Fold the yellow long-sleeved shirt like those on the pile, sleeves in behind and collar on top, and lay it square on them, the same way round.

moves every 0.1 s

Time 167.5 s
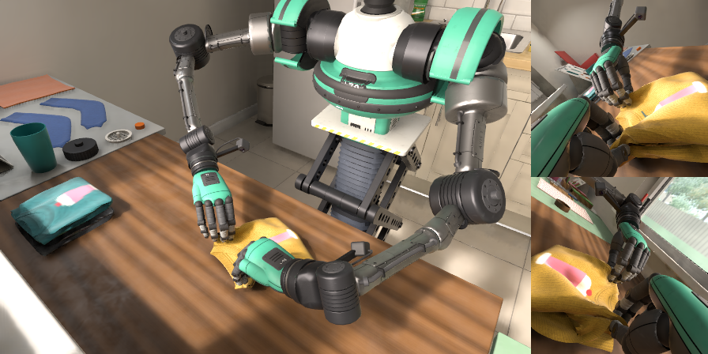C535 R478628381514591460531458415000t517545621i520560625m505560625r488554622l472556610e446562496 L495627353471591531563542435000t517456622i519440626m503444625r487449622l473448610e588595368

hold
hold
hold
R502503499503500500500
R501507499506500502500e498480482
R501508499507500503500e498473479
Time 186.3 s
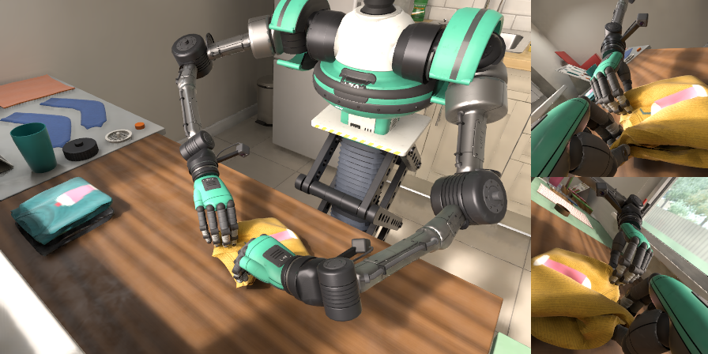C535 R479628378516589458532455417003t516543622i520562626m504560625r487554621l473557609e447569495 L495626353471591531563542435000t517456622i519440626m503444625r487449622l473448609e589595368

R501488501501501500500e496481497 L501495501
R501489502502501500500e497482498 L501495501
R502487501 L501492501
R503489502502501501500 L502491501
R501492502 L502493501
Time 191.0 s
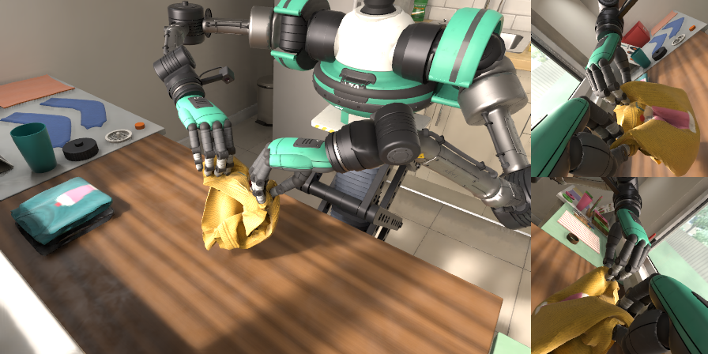C535 R478585380511592462556463426003t517543622i520562626m504559625r487554621l473557609e446547497 L501585361461592503584537461000t516456622i519440626m503444625r487449622l473448609e610590363

R510505500 L510503499
R519510499500499499500 L519506499500501500500
R522511499e500497494 L522508499501501500500
R520511500 L519508500502501499500
R516510501501500499500 L515507501
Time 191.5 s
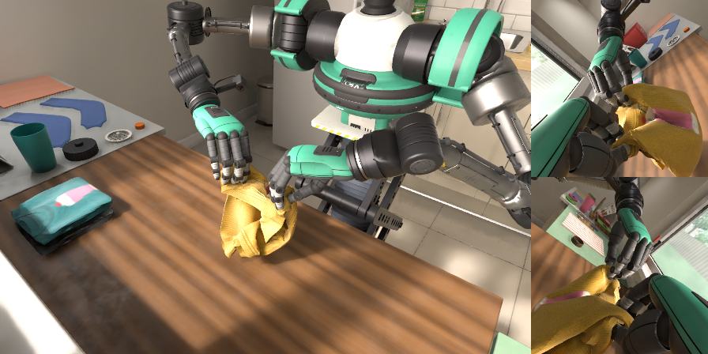C535 R486590379512592463556462426003t517543622i520562626m504559625r487554621l473557609e446547495 L509589361461592505584538460000t516456622i519440626m503444625r487449622l473448609e619591365

R512511501 L512507501501501499500
R508510501500499499500 L508507501
R505509501500499499500 L505507501501501500500
R502509501501500499500 L502506501501501500500
R499509502 L499506502501501499500
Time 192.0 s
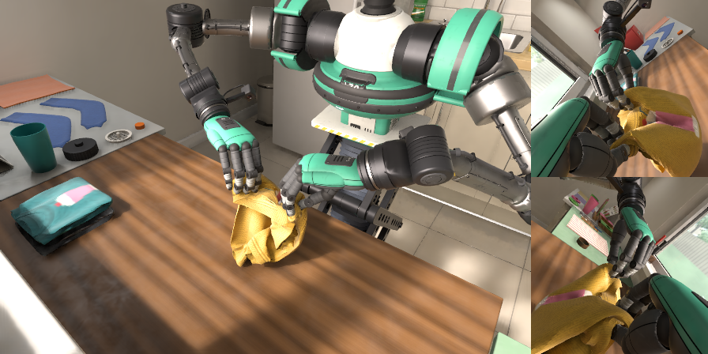C535 R490596380514592464556463426003t517543622i520562626m504559625r487554621l473557609e445548493 L513593361462592507583538460000t516456622i519440626m503444625r487449622l473448609e623592367

R496509504 L496505504501501499500
R493508505500499499500 L493505505
R491508507 L491505507500501500500
R489508508501500499500 L489504508501501500500
R487507509 L486504509
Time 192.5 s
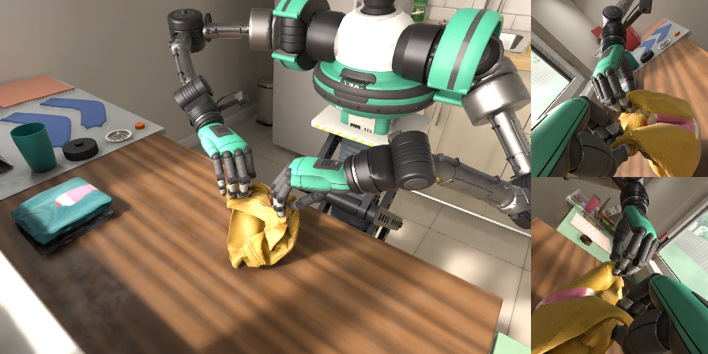C535 R486600383516592465556462426003t517543622i520562626m504559625r487554621l473557609e445552497 L509596364463592509583538459000t516456622i519440626m503444625r487449622l473448609e619594367

R484507510 L484504511
R482507512500499500500 L481504513500501500500
R479507513e502505514 L479504514
R476506514501500499500e502502514 L476503515
R477505514 L477502514500500500500
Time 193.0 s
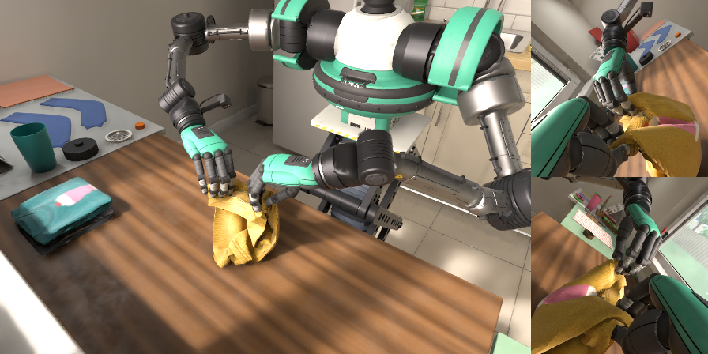C535 R476604389517592466556462426003t517543622i520562626m504559625r487554621l473557609e446555504 L498598371463592510583538458000t516456622i519440626m503444625r487449622l473448609e610596367

R485504510 L485502509
L495500503500500500500
hold
hold
hold
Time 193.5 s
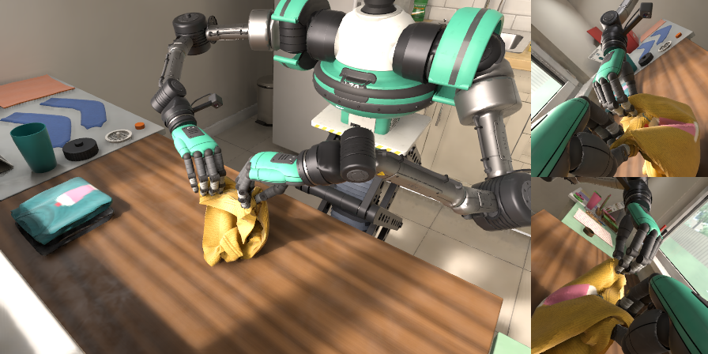C535 R472605392517593466556463426003t517543622i520562626m504559625r487554621l473557609e447556507 L494599373464593510583537458000t516456622i519440626m503444625r487449622l473448609e606596367

hold
hold
hold
R496503504 L496502504
R492507508500501500500 L491506507
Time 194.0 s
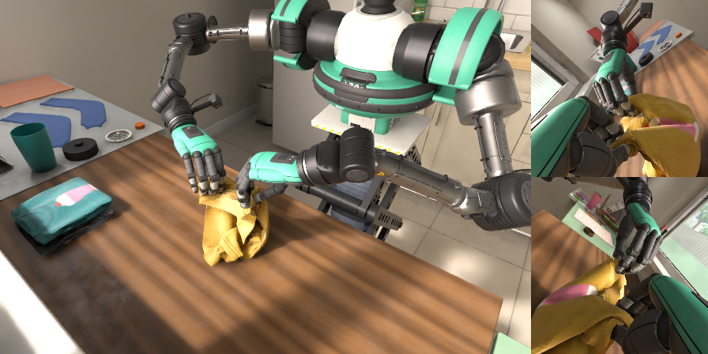C535 R471606392517593466556463426003t517543622i520562626m504559625r487554621l473557609e447556507 L493599374464593511583537458000t516456622i519440626m503444625r487449622l473448609e605597367

R490509510 L489507509500501500500
R491509509500501500500 L489507509
R491509509500502500500 L490507508500501500500
R491508509500502500500 L490507508
R491508510 L490506508
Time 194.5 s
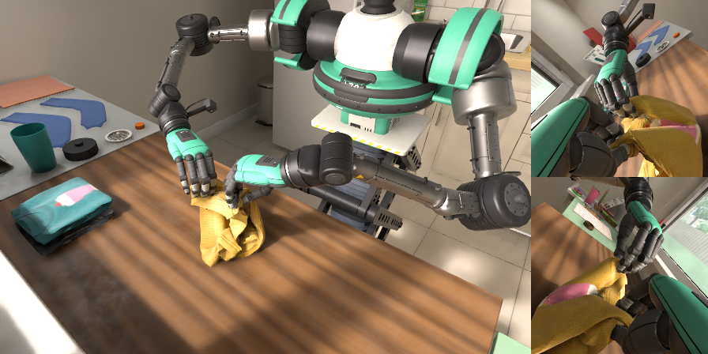C535 R466611397516592465553463424003t517543622i520562626m504559625r487554621l473557609e448558512 L487603378464593511582537456000t516456622i519440626m503444625r487449622l473448609e600599369

R490509510500501500500 L490507508500501500500
R490508509500502500500 L489507509
R490508509500502500500 L489507509
R491508509500502500500 L490507509
R492509509 L491506507500501501500
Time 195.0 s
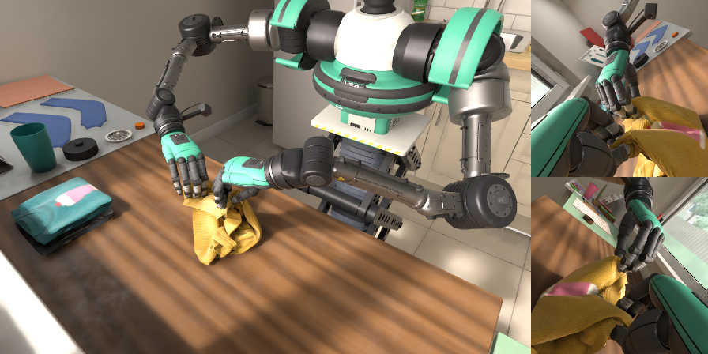C535 R460616402515592465551462423003t517543622i520562626m504559625r487554621l473557609e449559516 L481607383464593512582537456000t516456622i519440626m503444625r487449622l473448609e595600371

R494505506 L494504505
L498501502500500500500
L501500500
hold
hold
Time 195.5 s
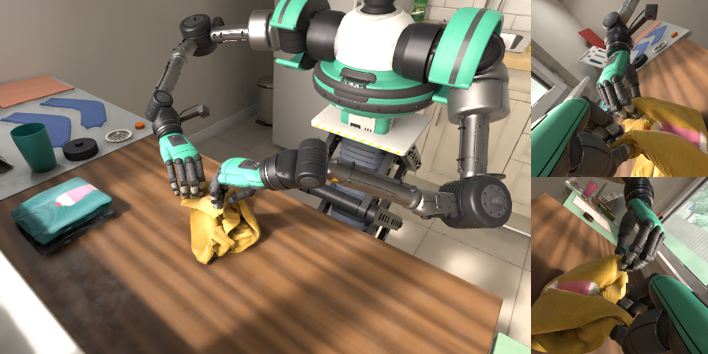C535 R459617404515592465551462422003t517543622i520562626m504559625r487554621l473557609e449559517 L480609384464592512581537455000t516456622i519440626m503444625r487449622l473448609e594601372

hold
hold
R503499500500501500500 L506498503501501500500
R506499499500503500500 L512497507502503499500
R507499499500503499500 L513498507502504499500
R505500500501503499500 L510498505501504499500
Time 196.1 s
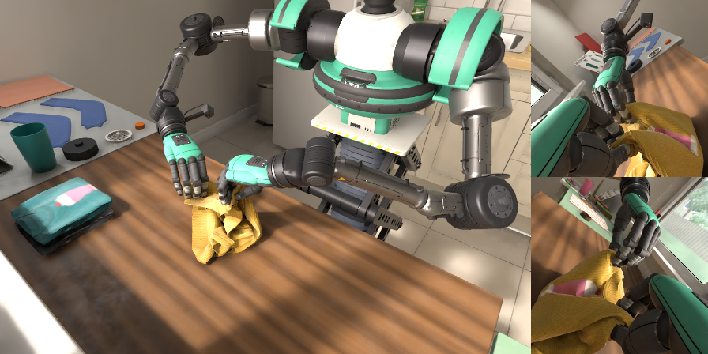C535 R461617403514592465548462421003t517543622i520562626m504559625r487554621l473557609e450559518 L484608387465593515579538452000t516456622i519440626m503444625r487449622l473448609e597601371

R504500500501503499500 L507499503501504499500
R503500501500503499500 L505500502501504500500
R502501502500503499500 L503503499500504500500
R502503502501503499500 L501506498500504499500
R502505502501503499500 L498509497500504500500
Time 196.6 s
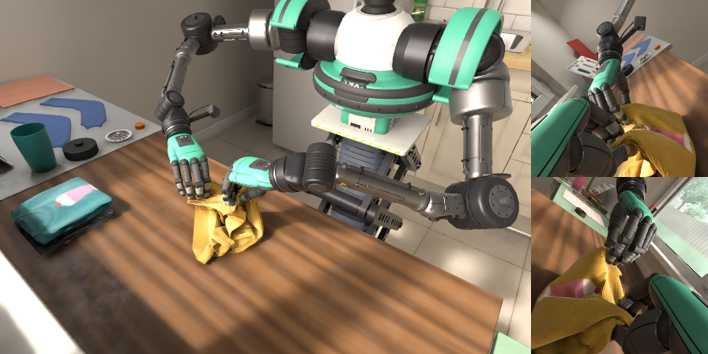C535 R462618404514593465542463417003t516543622i520562626m504559625r487554621l473557609e450559519 L486610387467593519576537447000t517456622i519440626m503444625r487449622l473448609e597601371

R501507502500503499500 L497511496500505500500
R499507501500503500500 L494510494500505500500
R497507500500503500500 L490507492500505500500
R494507499500503499500 L486507489500505500500
R491507498500504499500 L484507487500504500500
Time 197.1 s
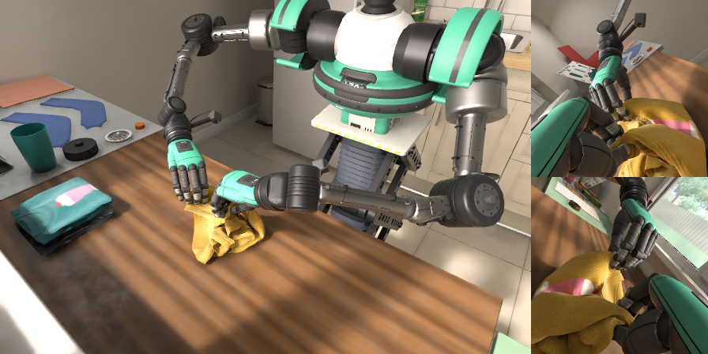C535 R460622404513593464537462415003t516543622i520562626m504559625r487554621l473557609e450560519 L481615382469593522570538440000t517456622i519440626m503444625r487449622l473448609e591600372

R491508498501504500500 L483507488500504500500
R492508498501503500500e498499495 L483508489499504500500
R493507498500503499500 L485510490499504500500
R493507499500504499500 L487511491499503500500
R495508499500503499500 L488512494500503500500
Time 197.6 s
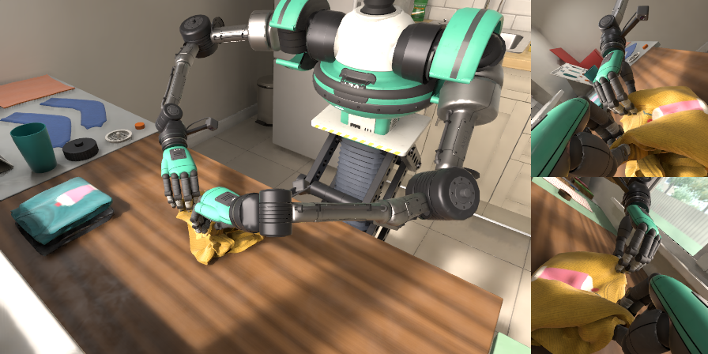C535 R456626403512593465531463412003t516543622i520562626m504559625r487554621l473557609e450560517 L473620377471593524566538435000t517456622i519440626m503444625r487449622l473448609e579596373

R496507499500503499500 L490512495500503500500
R498504499 L494508497
hold
Rl500499500
hold
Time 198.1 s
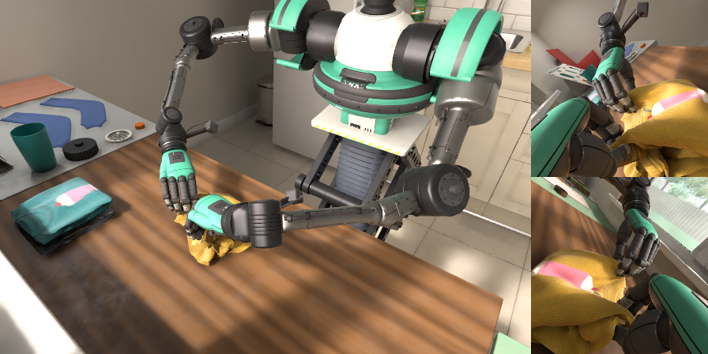C535 R456628402512593464528462412003t516543622i520562626m504559625r487554621l473556609e449561517 L471623376471593525564538433000t517456622i519440626m503444625r487449622l473448609e575595374

hold
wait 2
R500502500 L498504499499501498500
R500504500 L495509498498503497500
R500505500 L494510497497503496500
R499505500 L494510497497503496500
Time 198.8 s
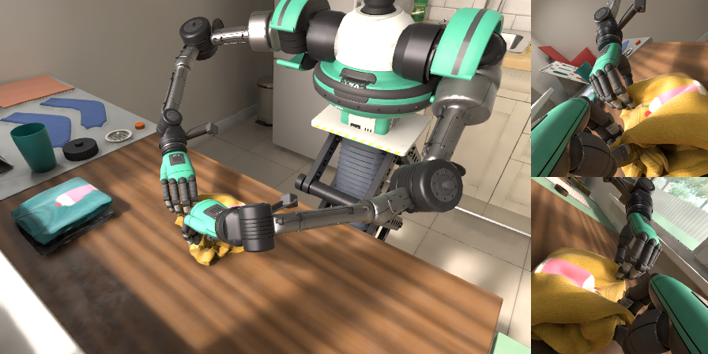C535 R455630402512593464529462412003t516543622i520562626m504559625r487554621l473556609e449562516 L469626375476594523564533431000t517456622i519440626m503444625r487449622l473448609e570593375

R500505500 L495510498497503496500
R500504500 L495509498497502496500
R500502500 L498505497497501496500t501484493i501516494m501506497r500499500l499498500
L501502498497501497500t499498499i502508497m501501499r500494500l500495500
L501500498497500498500t498511502i501499499m501495500r501493500l500492500
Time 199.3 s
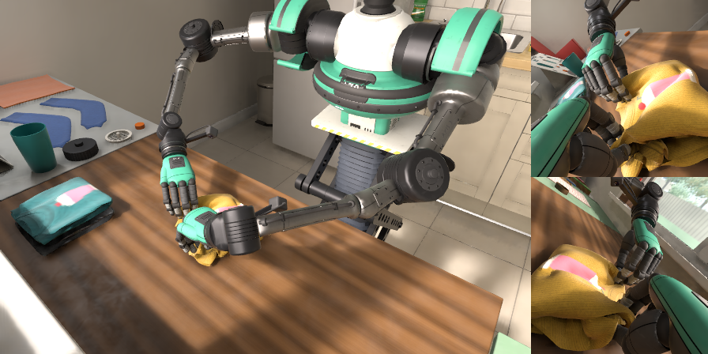C535 R455631402512593464528462412003t516543622i520562626m504559625r487554621l473556609e449563516 L468630373484597519563525427000t517456622i521441626m504443625r487447622l472446609e565588376

R501500500 L501500497497500498500t497510502i500501499m500498500r500493500l500495500
L501500497497500498500t498515502i500494499m500493500r500492500l500494500
L501500498497500498500t499506501i500497500m500497500r500495500l500495500
L502499498497500497500t500507500i500493500m500493500r500492500l501493500
L502499498497500497500t500501500i500497500m500498500r500497500l500495500
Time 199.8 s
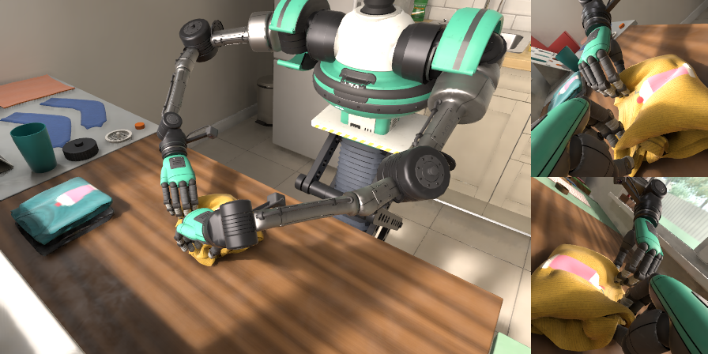C535 R455631402512593464528462412003t516543622i520562626m504559625r487554621l473556609e449563516 L468630372488598514564518426020t515471624i521436625m504436625r487436622l473435609e564587375

L501499498497500498500t500506500i500493500m500493500r500493500l500492500
L501499498498500498500t500502500i500498500m500498500r500498500l500496500
L501497498498500498500t500507500i500493500m500493500r500493500l500493500
L501495499t500502500i500498500m500498500r500498500l500498500
L501494499t500507500i500494500m500494500r500493500l500493500
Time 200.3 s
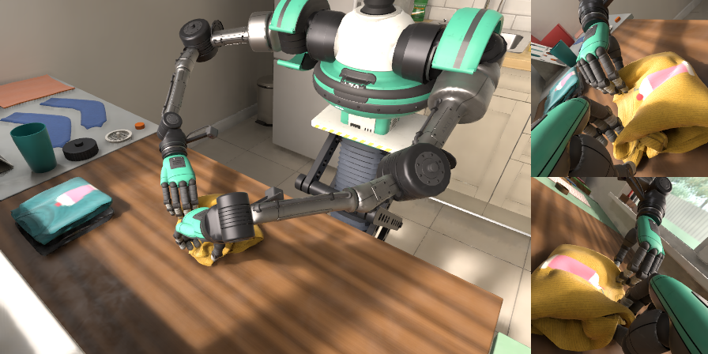C535 R455631402512593464528462412003t516543622i520562626m504559625r487554621l473556609e449563516 L469629371492599510565513425034t515478624i521428625m504428625r487428622l473426610e564586375

L501494499499500500500t500502500i500498500m500498500r500498500l500498500
L501498499499500499500t500507500i500493500m500493500r500493500l500493500
L501502499t500502500i500498500m500498500r500498500l500498500
L500504499499500499500t501507500i500494500m500494500r500494500l500494499
L501504499t501502500i500498500m500498500r500498500l500498499
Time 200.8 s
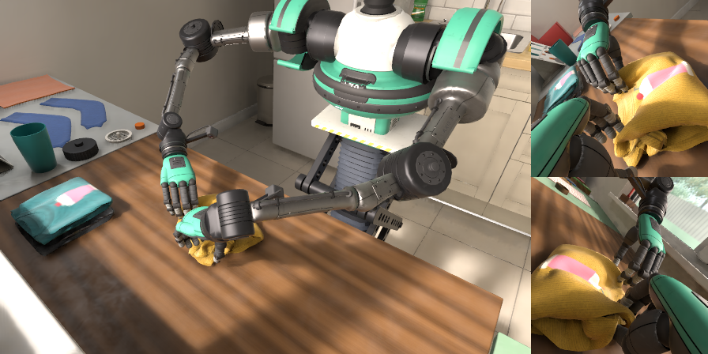C535 R455631402512593464528462412003t516543622i520562626m504559625r487554621l473556609e449563516 L469629370493599508565511425047t515484624i521422625m504422625r487422622l473420609e564585374

L501505499t500507500i500493500m500493500r500493500l500496500
L501506499t500502500i500498500m500498500r500498500l500498500
L500506500t500505500i500496500m500496500r500496500l501498501
L500506500501500501500t500502500l500497500
L500506500t500503500i500497500m500497500r500497500l500496500
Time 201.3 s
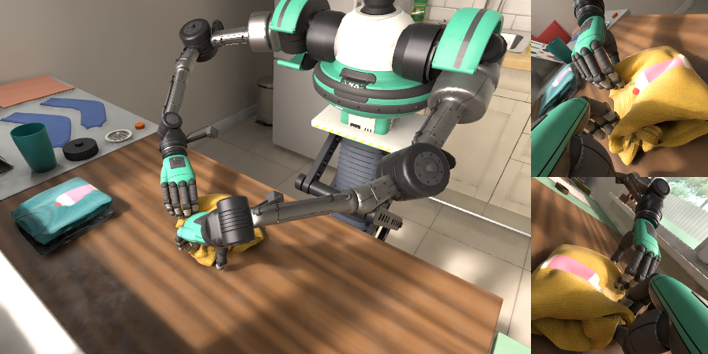C535 R455631402512593464528462412003t516543622i520562626m504559625r487554621l473556609e449563516 L470632370492599509565511425059t515490625i521416625m504416625r487415622l473414610e563586375

L501506500
Ll500499500
hold
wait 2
L499500501t500497500i500502500m500501500r500505500l500504500
L497501502t500493500i500504500m500502500r500506500l500506500
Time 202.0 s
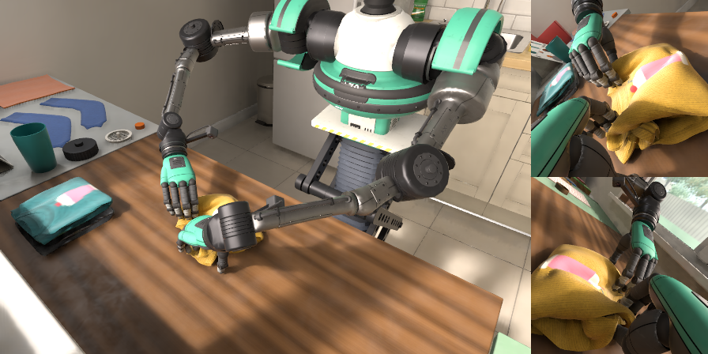C535 R455631402512593464528462412003t516543622i520562626m504559625r487554621l473556609e449563516 L470634370492599509565512425062t515491625i521415625m504415625r487415622l473413610e563586375

L497501502t500499500i500501500m500501500r500503500l500502499
L497502502t500493500i500504500m500503500r500504500l500503500
L497502502t501486499i500508500m500505500l500503500
L497503502t501481497i500510499m500506499
L498503502502500501500t501476495i499514498m500509499r500505500l500505500
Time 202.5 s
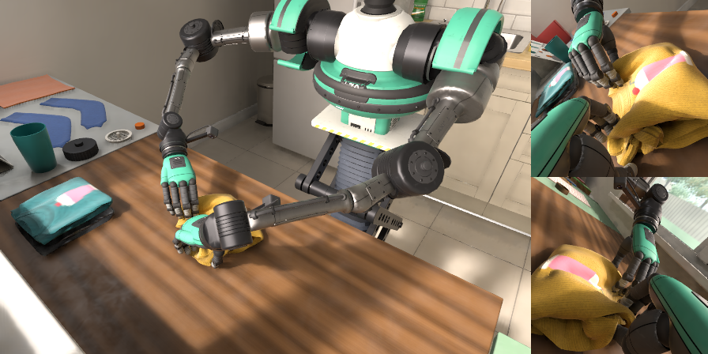C535 R455631402512593464529462412003t516543622i520562626m504559625r487554621l473556609e449563516 L468634371492599509565512425044t516480624i521422625m504419625r487421622l473419609e561586377

L499502503503500502500t500489498i500509499m500508499r500507500l500507500
L499501503502500503500t499502501i500503500m500505500r500508500l500508500
L499500502502500503500i500500501m500503501r500508500l500508500
L500500501t499507502
Lt500506502l500503500
